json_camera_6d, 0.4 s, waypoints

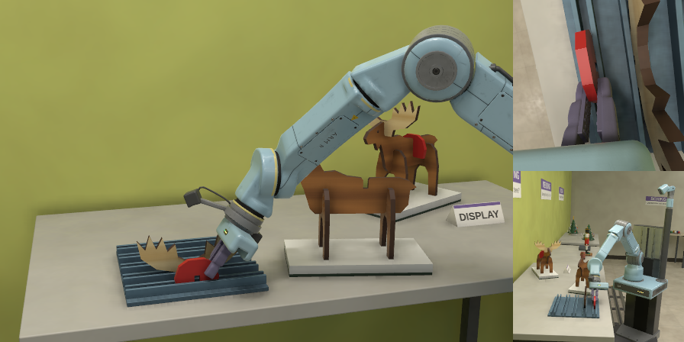R -78 164 1154, -55 83 4, -27 -23 94, 8. Base. Camera 478, 0 -97 -24
{"arm": {"position": [-0.078, 0.164, 1.154], "rotation": [-0.789, -0.507, -0.348, -0.267, -0.227, 0.936], "gripper": 0.008}, "base": [0.000, 0.000, 0.000]}

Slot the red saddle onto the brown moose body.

{"arm": {"position": [-0.079, 0.159, 1.153], "rotation": [-0.789, -0.507, -0.348, -0.268, -0.227, 0.936], "gripper": 0.000}, "base": [0.000, 0.000, 0.000]}
